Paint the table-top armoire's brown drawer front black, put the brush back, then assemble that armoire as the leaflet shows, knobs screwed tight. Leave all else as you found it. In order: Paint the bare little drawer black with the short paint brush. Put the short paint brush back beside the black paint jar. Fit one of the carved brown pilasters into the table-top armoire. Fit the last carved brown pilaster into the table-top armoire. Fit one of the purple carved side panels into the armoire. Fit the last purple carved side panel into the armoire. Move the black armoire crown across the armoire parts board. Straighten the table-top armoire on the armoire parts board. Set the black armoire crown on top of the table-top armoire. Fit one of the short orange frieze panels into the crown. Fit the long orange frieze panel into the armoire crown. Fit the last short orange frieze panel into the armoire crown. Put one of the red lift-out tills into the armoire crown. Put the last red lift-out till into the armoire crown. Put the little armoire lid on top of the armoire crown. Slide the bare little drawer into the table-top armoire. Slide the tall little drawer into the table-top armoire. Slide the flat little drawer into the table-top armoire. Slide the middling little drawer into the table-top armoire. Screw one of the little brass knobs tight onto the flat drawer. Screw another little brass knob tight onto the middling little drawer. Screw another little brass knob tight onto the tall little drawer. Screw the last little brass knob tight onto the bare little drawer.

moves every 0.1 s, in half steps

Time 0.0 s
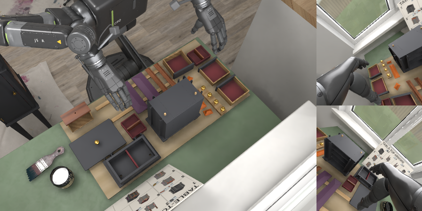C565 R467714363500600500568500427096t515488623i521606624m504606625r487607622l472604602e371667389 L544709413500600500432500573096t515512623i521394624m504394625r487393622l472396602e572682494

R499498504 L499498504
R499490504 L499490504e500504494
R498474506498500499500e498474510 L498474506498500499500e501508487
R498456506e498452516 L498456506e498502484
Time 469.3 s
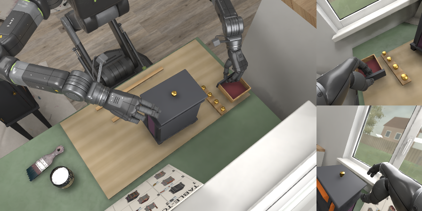C565 R493703341561579502571447454060t515509625i524584625m507584626r490540566l478539559e373688376 L576763407479597485441500581002t515462624i522445625m508444625r490459557l479462554e560730511

L496478502e507488500
L491456506
L469444514
L444448528503502500500
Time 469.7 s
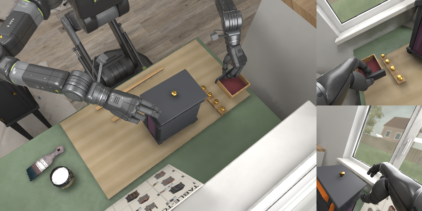C565 R493703341561579502571447454060t515509625i524584625m507584626r490540566l478539559e373688376 L572755409479597485441500581002t515461624i522445625m508444625r490459557l479462554e561728512

L422462533506506499500
L411474535506508499500
L403486532506508499500
L401492528507508500500
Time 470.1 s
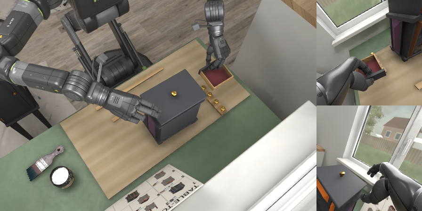C565 R493703341561579502571447454060t515509625i524584625m507584626r490540566l478539559e373688376 L553751416480597490445497583002t515461624i522445625m508444625r490459557l479462554e562727516

L401494521507510500500
L399496514506510499500
L397498507504510498500
L396496499502510497500e488512456
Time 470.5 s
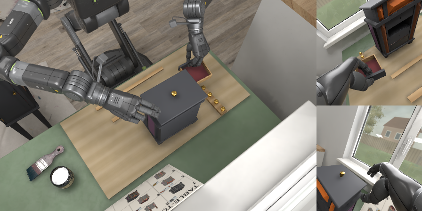C565 R493703341561579502571447454060t515509625i524584625m507584626r490540566l478539559e373688375 L532750418480598494451495587002t515461624i522445625m508444625r490459557l479462554e560730512

L400494489498508496500
L401490482494508495500
L402490473491506496500
L407486467486502495500
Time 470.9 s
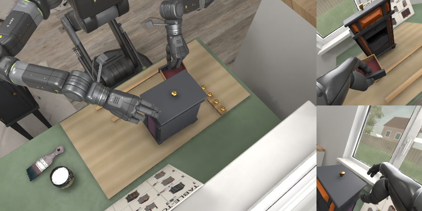C565 R493703340561579502571447453060t515509625i524584625m507584626r490540566l478539559e374688376 L512749413483598490455501589002t515461624i522445625m508444625r490459557l479462554e555734499

L410482459481500495500
L415478453475498493500
L424474447472494494500e455514433
L438472446471492495500e459508441
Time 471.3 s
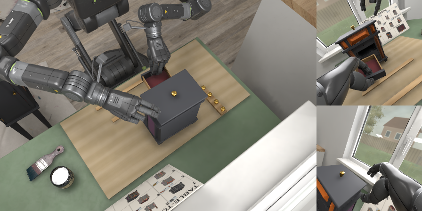C565 R493703340561579502571447453060t515509625i524584625m507584626r490540566l478539559e374688376 L495744402488595473453519586002t515461624i522445625m508444625r490459557l479462554e545738484

L465478453477494497500
L485486463484498498500
hold
L501496496
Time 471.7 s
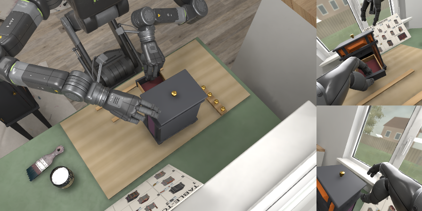C565 R493703340561579502571447453060t515509625i524584625m507584626r490540566l478539559e374688375 L492742395490593464451527583002t515461624i522445626m508444625r490459557l479462554e541738478

hold
L500498503
hold
L500498503498498499500
hold
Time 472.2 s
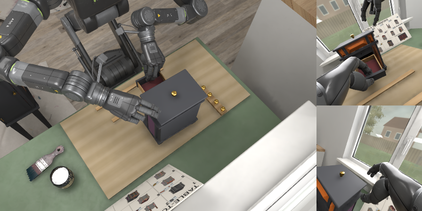C565 R493703340561579502571447454060t515509625i524584625m507584626r490540566l478539559e374688376 L492742395490592463451528583002t515461624i522445626m508444625r490459557l479462554e541738478

L500498503500500500500
hold
hold
L508498496496500502500
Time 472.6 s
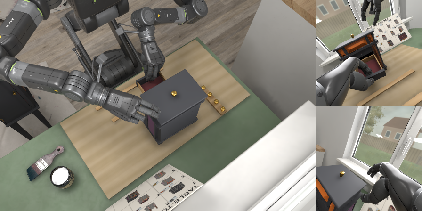C565 R493703340561579502571447453060t515509625i524584625m507584626r490540566l478539559e374688376 L492742395490592463451527583002t515461624i522445626m508444625r490459557l479462554e541738478

L516500489495502504500
L518502486
L514500485500500503500
L509492492506500505500
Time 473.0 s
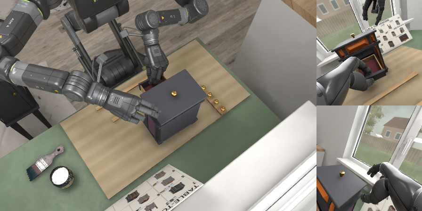C565 R493703340561579502571447454060t515509625i524584625m507584626r490540566l478539559e374688375 L495743391487592463451527583002t515461624i522445626m508444625r490459557l479462554e542738480

L508486499512500507500
L509486502514500508500
L507488500512500507500
L507490498511500506500
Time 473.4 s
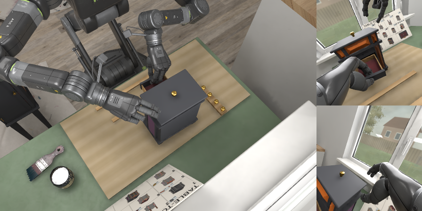C565 R493703340561579502571447453060t515509625i524584625m507584626r490540566l478539559e374688376 L496741391482594472450516585002t515461624i522445625m508444625r490459557l479462554e542736477

L506488495508500506500
L508490493506500505500
L506490492505498504500
L505490486505494504500
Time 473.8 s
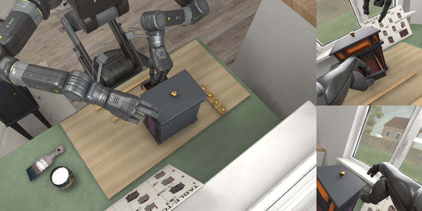C565 R493703340561579502571447454060t515509625i524584625m507584626r490540566l478539559e374688376 L497739389480595476449510585002t515461624i522445625m508444625r490459557l479462554e542734475

L503492480505492504500e493484477
L507494478503492502500
L509494479502494501500
L507496488
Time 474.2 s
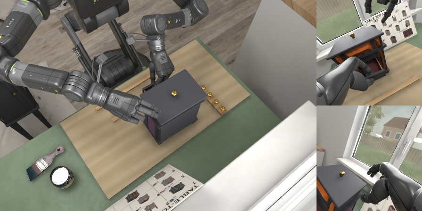C565 R493703340561579502571447453060t515509625i524584625m507584626r490540566l478539559e374688376 L499738384479595478444507583002t515461624i522445626m508444625r490459557l479462554e540731471

hold
hold
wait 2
Lt503477491i498512495m498510495l500501500
Lt501492498i499504499m499504499l500500501
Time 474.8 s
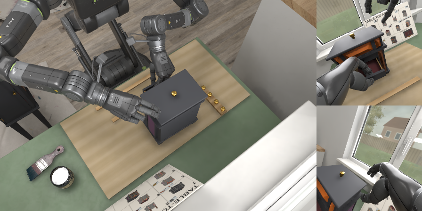C565 R493703340561579502571447454060t515509625i524584625m507584626r490540566l478539559e373688376 L499738384479595478444507583002t515462624i522444626m508444625r490459557l479462554e540731470

Lt500501500i500499500m500499500l500499500
Lt500501500i500499500l500499500
Lt500501499i500498499m500498499
Lt500502500i500498500m500498500
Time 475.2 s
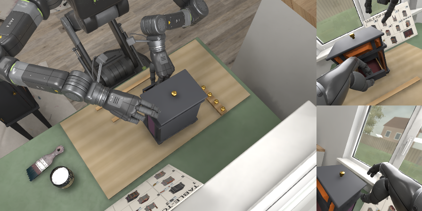C565 R493703340561579502571447453060t515509625i524584625m507584626r490540566l478539559e373688376 L499738384479595478444507583007t515464624i522443626m508442625r490459557l479461554e540731470

Lt500505500i500494500m500494500r500500501l501500501
Lt500507500i501493500m499494500r500502503l500500503
Lt500505500i501495500r500501506
Lm499498500r500500504l500500503
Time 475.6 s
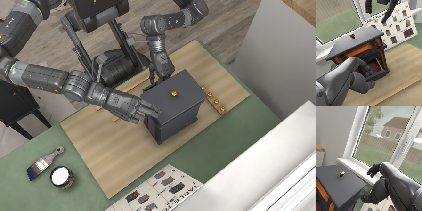C565 R493703340561579502571447453060t515509625i524584625m507584626r490540566l478539559e373688376 L499738384479595477444507583019t515470624i523436625m507436625r491461560l478462556e540731470

Li501500500r500500503l500499503
Lr500500502l501500502
Lr500500502
hold
L500494503r500500502l500500501
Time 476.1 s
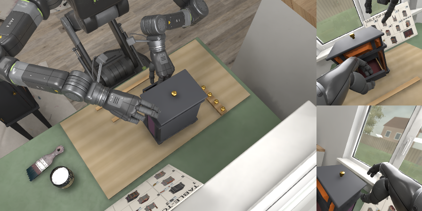C565 R493703340561579502571447454060t515509625i524584625m507584626r490540566l478539559e374688376 L499738384479595478444507583020t515471624i524436625m507436625r491460564l479461559e540731470

L499472504
L498452506r499499501e511464483
L492454511497500498500e518456489
L485470519492500494500e514474498
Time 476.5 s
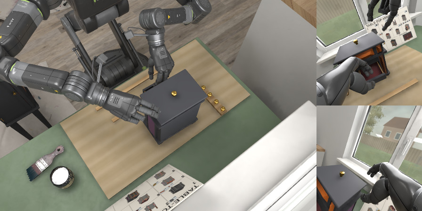C565 R493703340561579502571447454060t515509625i524584625m507584626r490540566l478539559e373688375 L497731385480595476444510583020t515471624i524436625m507436625r490460566l479461560e542725468

L477492530480500487500e509504512
L472510537469498479500
L471522535460498470500e495546529
L474528531455496463500
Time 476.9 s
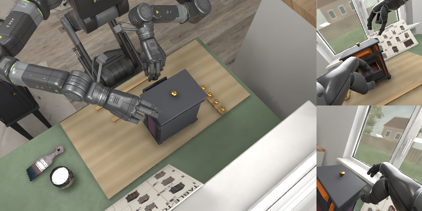C565 R493703340561579502571447454060t515509625i524584625m507584626r490540566l478539559e373688376 L493733391497589454448538576020t515471624i524436625m507436625r490460566l479461560e543729472

L482534524457492457500
L489538517462488454500
L496538509471484455500
L499538504479482459500
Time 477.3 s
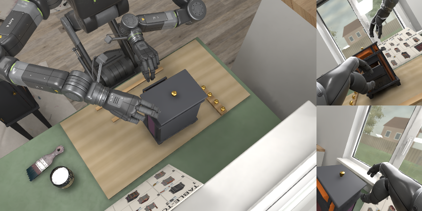C565 R493703340561579502571447453060t515509625i524584625m507584626r490540566l478539559e374688376 L492740393528571435459570558020t515471624i524436625m507436625r490460566l479461560e539737475

L502532501487484465500
L505522496492486474500
L514512485
L522504474
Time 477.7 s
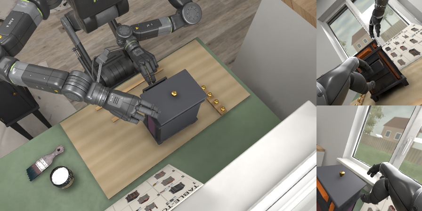C565 R493703340561579502571447453060t515509625i524584625m507584626r490540566l478539559e374688375 L494745390543562434466579552020t515471624i524436625m507436625r490460566l479461560e535739473

L531498463
L534498455
L534498453
L531498456
